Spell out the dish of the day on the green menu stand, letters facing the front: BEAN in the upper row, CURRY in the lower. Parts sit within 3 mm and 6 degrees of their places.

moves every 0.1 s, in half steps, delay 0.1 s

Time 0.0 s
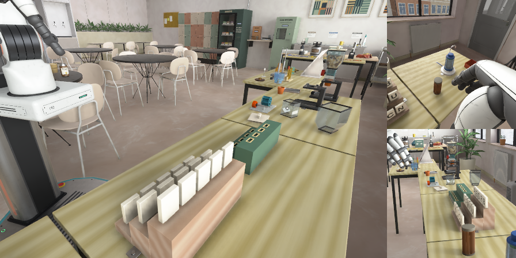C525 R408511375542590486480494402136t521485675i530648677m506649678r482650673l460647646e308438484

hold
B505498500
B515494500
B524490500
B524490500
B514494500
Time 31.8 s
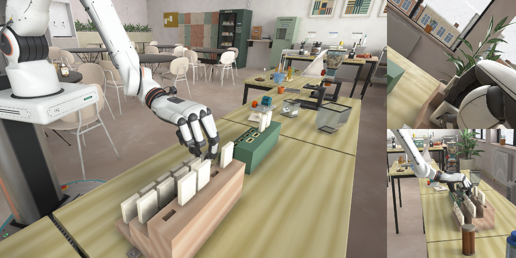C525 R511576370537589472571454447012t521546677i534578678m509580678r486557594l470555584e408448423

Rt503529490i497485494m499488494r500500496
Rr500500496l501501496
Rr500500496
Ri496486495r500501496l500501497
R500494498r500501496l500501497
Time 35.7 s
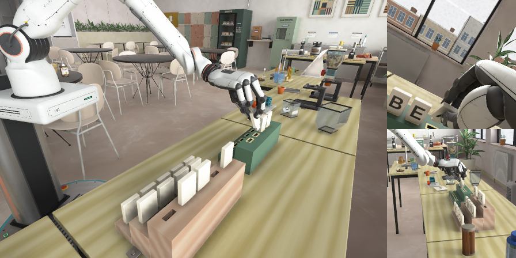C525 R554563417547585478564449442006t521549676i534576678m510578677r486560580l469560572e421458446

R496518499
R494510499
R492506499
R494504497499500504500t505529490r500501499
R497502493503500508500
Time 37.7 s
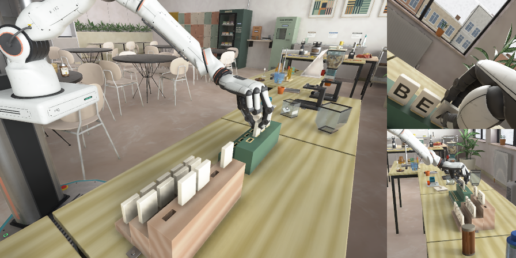C525 R559570415531591473570458442011t521548676i535580679m510581679r486561579l469560572e427467447

R496498499495500493500t501497500i499504500m500505500r500500501l500500501
R496494499t500491500i501516500m500512499r500496504l500500504
R498476500498500498500t500485500i499515499m499514499r500497509l501497507
R498458500t500490500i499511499m499510500r500499506l501496508
R489454492t500497501r500500504
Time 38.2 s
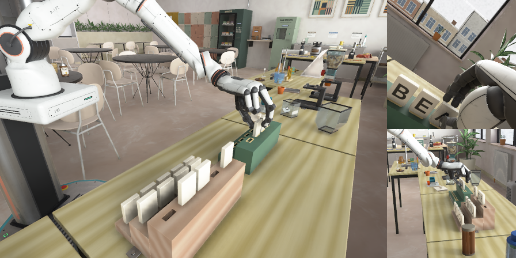C525 R559569415535589470568454444035t522538676i534594678m510594677r486557584l469559577e427466447

R478464485t500502500i500501500r500500503l500500502
R458478468l501500503
R440492453498498498500r500500503
R426502439m500499500r500500503
R418506436r500500503
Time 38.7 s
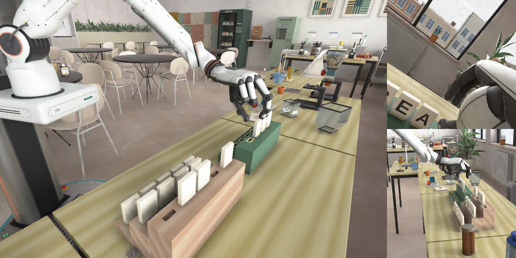C525 R550561409536588469568452444041t522536676i534598678m509598678r486558591l470556584e420456444

R415508433498500498500
R415510433
R415510433498500498500
R415508433
R415508433500500500500
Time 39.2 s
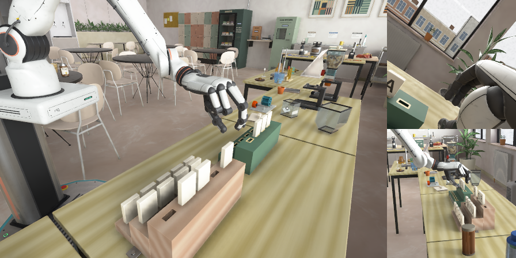C525 R528563391539586468568450446040t522536676i534598678m509597678r486557593l470556584e410447436

R415508433
R416508434500498502500
R418506434502498502500
R416508434
R416508436502500502500
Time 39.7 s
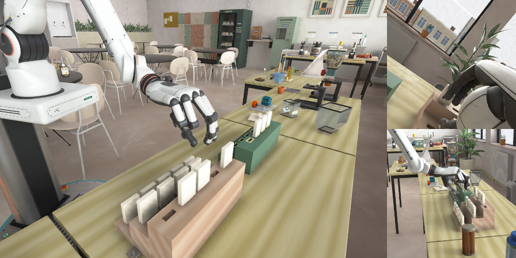C525 R505566373539587469569450447040t522536676i534598678m509597678r486557593l470556584e400441427

R416508436503500505500
R416506434
R418506434504500503500
R418508434503498505500
R422514434
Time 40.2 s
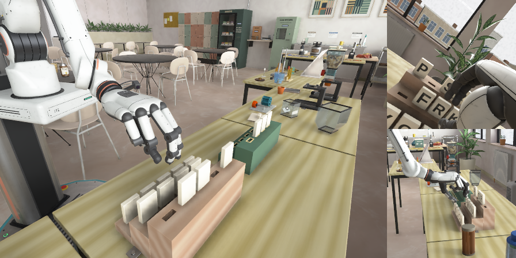C525 R484568357538588471570453447040t522536676i534598678m509597678r486557593l470556584e390438417

R428522437502500502500
R449532446
R470536457
R492538473
R506532485
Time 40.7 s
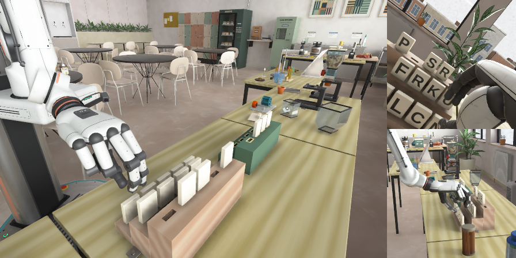C525 R466576339536589474572455447040t522536676i534598678m509597678r486557593l470556584e386442405

R507518495
hold
hold
hold
hold
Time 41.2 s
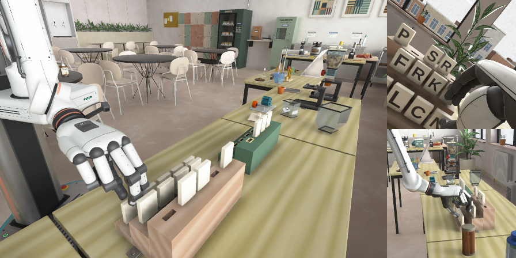C525 R467580337536589473572455446040t522536676i534598678m509597678r486557593l470556584e388445402

R500500502
R499500504
hold
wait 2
R498510502t499503500i500496500m500495500
R498524502
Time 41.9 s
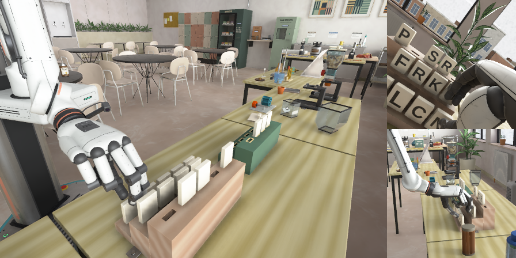C525 R467581337536589473572455446040t522536676i534598678m509597678r486557593l470556584e389445402

R498528500t500503500i500496500m500495500
R498522500t500503500i500496500m500495500
R500512500500500500500t500503500i500496500m500495500
R500506500t500503500i500496500m500495500
Rt500503500i500496500m500495500
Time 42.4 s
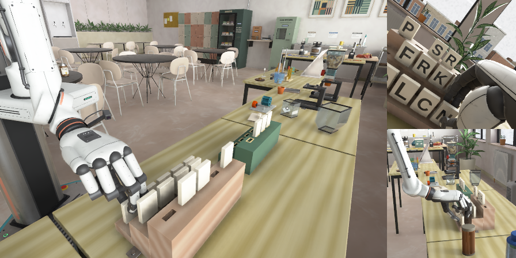C525 R467586337536589474572455446029t521540676i534591678m509589678r486557593l470556584e391449399

Rt500503500i500496500m500495500
R500498500t500504500i500496500m500494500
Rt500504500i500495500m500494500
R500498500t500504500i500495500m500494499
R500498500t500499500i500495500m500499499
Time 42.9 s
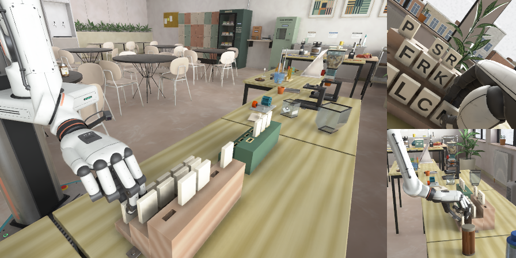C525 R468587337536590474572456446015t522546676i534584678m509580678r486557593l470556584e392450398

Ri500495500
Ri500495500
Rt500506499i499498499m500498499
Rt501517495i498495497m499493497r500500497l500500498
Rt503527492i498491496m499488495r500500496l501500496
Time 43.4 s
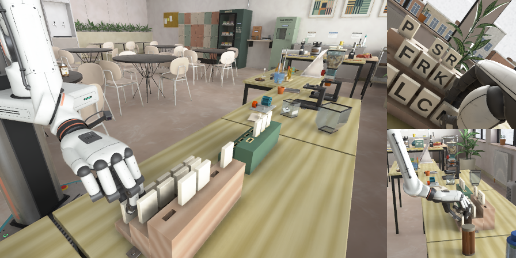C525 R468587337536590474572456446012t521545676i534578678m509579677r486557593l470556584e392450398

Rt503528490i498488495m499487494r500500496l501501496
R500494502t503527491m499487494r500500496l501501496
R500476502r500500496l501501497
R497452504r499501496l500501497
R486428510r499501496l500501497
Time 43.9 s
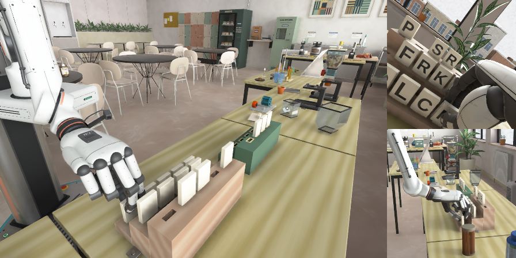C525 R468586337535590474572456446008t521548676i533577677m508577677r486557587l470557578e391448399

R477418521
R483422534500500498500t503527490i497488496m499488494r500501496l500501497
R500434544501500496500
R530448557499500496500i498488496r500502497l500501497
R557460569499500496500
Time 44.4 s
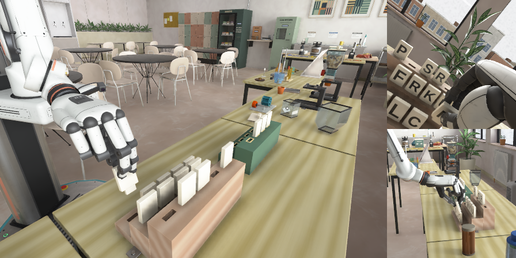C525 R465566344537589473571454446006t522549676i533577677m508576677r486559581l469559574e380435413

R574474573501500496500
R581482572501500494500r499502499
R583488570501498494500
R581488570501498494500
R583488568503500494500
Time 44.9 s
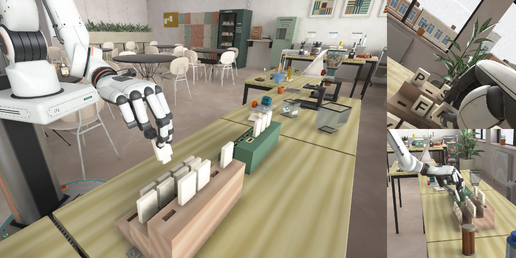C525 R485559363541587473569451446006t522548676i534576677m508576677r485561579l469560572e385434424

R583488568503500494500
R583486568503498494500
R583486568505498497500
R583486568
R583486568504500499500
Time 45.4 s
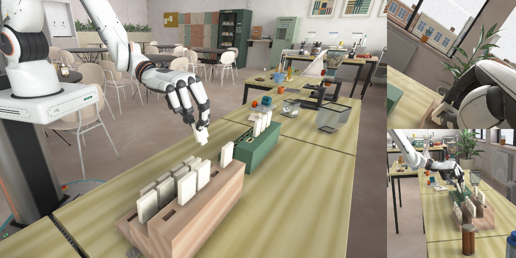C525 R506557380544586475567450445006t522548676i534576677m508576677r485561579l469560572e395437431

R583486568504500499500
R582488566504498499500
R584492564504498499500
R583498558
R572512545502500498500
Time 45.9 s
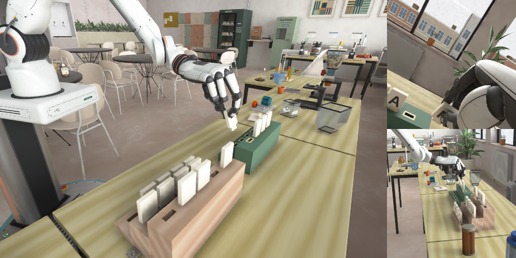C525 R532554400544587479567453443006t522548676i534576677m508576677r485561579l469560572e405443438

R557526526t502528490
R538532505
R520530491
R506516489
R499504494
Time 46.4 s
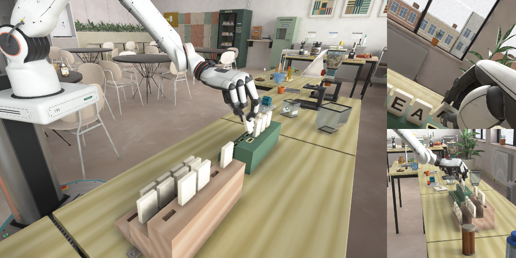C525 R547561407544588480567453442006t521548676i534576677m508576677r485561579l469560572e416453441

hold
hold
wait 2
R496498497
R497496495
R497496495
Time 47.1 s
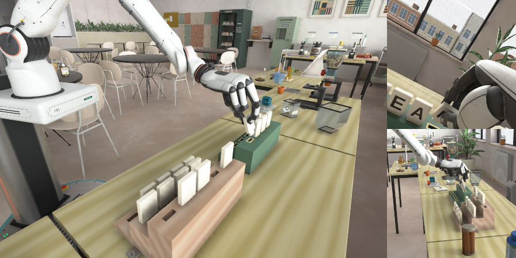C525 R547562406545587480567453442006t521548676i534576677m508576677r485561579l469560572e417453440

hold
hold
hold
R492510501497498493500
R488522502494496485500
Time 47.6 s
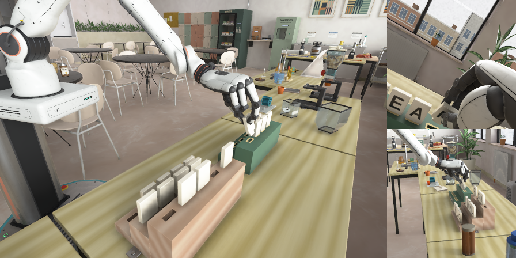C525 R547562406545587480567453442006t521548676i534576677m508576677r485561579l469560572e417453440

R491526505496498487500
R496518501
R496512499
R494506497
R494502497501498504500
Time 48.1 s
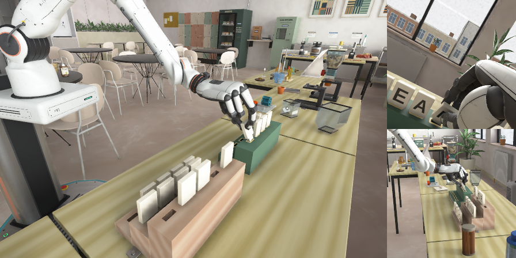C525 R546568406551583478564446445006t521548676i534576677m508576677r485561579l469560572e420456440

R497500495503498510500
R505498493505498519500
R513498492508498527500
R519500493506498527500
R523504493503498523500
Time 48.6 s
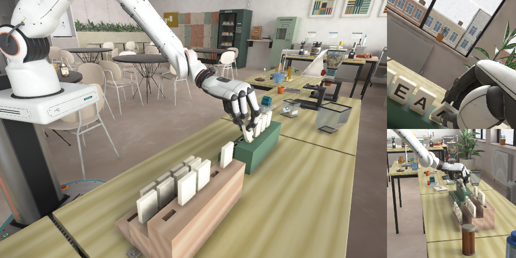C525 R547568405540590482571457444006t521549676i534576677m508576677r485561579l469560572e419455439

R519510495496500512500
R514514498488500498500
R508508499489500494500
Rt501526490i496486494m500486493
hold
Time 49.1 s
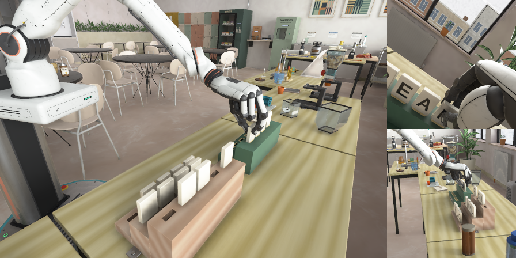C525 R551570405531593479575462445007t521550676i534578678m508578678r485561579l469560572e422460439

hold
R501502496497500495500t501516496i499491497m500491496
R499502496495500493500t500503500i500499500m500498500
R499502496495500493500t500499500i500501500m499501500
R498502498495500493500t500499499i500501499m499501499
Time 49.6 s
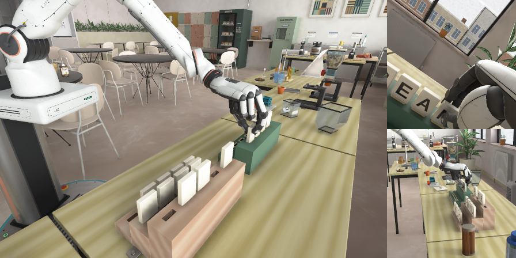C525 R551570404533592477574460446009t521548676i533579679m509579679r485561579l469560572e422460439

R496500497495500493500t500499499i500502499m499502499
R496498499495500493500t500499500i500502500m500502500
R498496500497500493500t500493501i500510500m500510500r500498503l501498503
R498492500497500493500t500486501i500515500m500515500r500498505l500498505
R496478499t501487501i500513500m501513500r501496506l501497508
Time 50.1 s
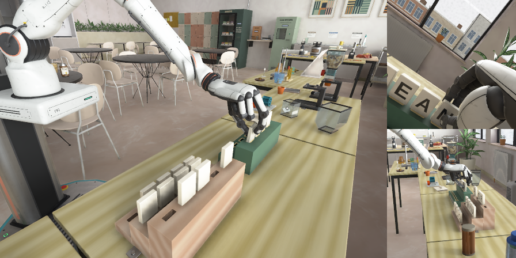C525 R551571404537589474572455447019t521544676i533584678m508584678r485561580l469559573e423460440

R496460499t501494500r500498508l501498506
R491454495t500501500r500500506l501500504
R480464487t500503500r500500506l501500502
R458480472r500500503l501500502
R437494459r500500503l500500502
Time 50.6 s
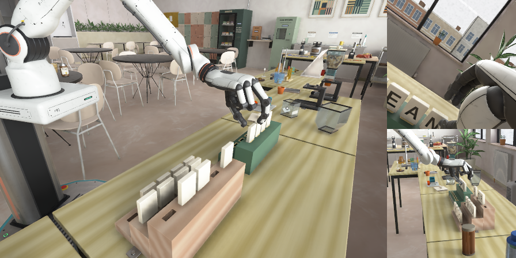C525 R548562402539588473571453448041t521535677i533597678m509597678r486557592l470556582e418455440

R422504449498500498500l500500502
R415508444r500500501
R411512441498500498500l501499501
R411510441498502498500
R411510441498502500500
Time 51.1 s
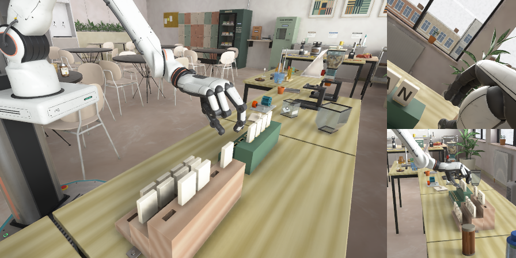C525 R529563389541587472570451449040t522536677i533597678m509597678r486557594l470556584e409446434

R411510441
R411512441
R413510441500502502500
R413510441501502504500
R413510441503502505500
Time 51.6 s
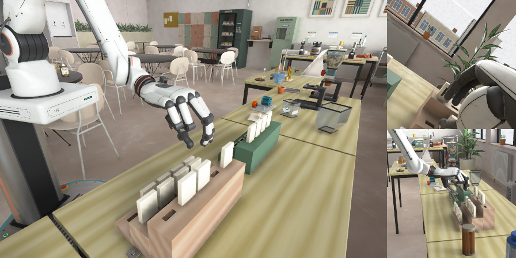C525 R502566372541587471570450449040t522536677i533597678m509597678r486557594l470555584e400441426

R413510441503502505500
R414510439503502507500
R420516440
R426522441501502504500
R446534452
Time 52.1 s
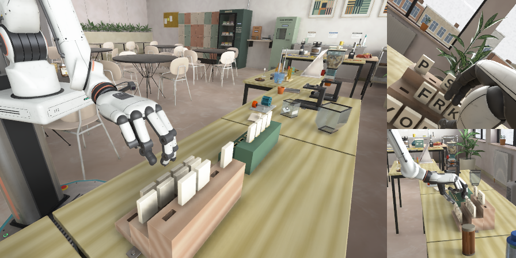C525 R481570357537589473571454447040t522536677i533597678m509597678r486557594l470555584e390438417

R471536462
R491538475500500502500
R504532486
R507518495
R502504500
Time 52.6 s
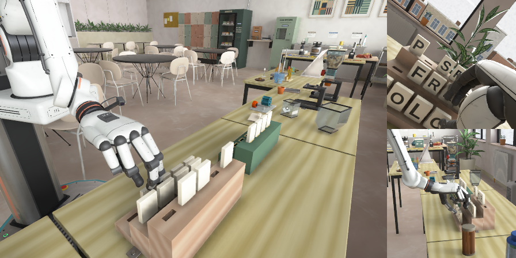C525 R475580348536590474572456447040t522536677i533597678m509597678r486557594l470555584e392444408

hold
hold
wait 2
R500498502
R499498504
hold
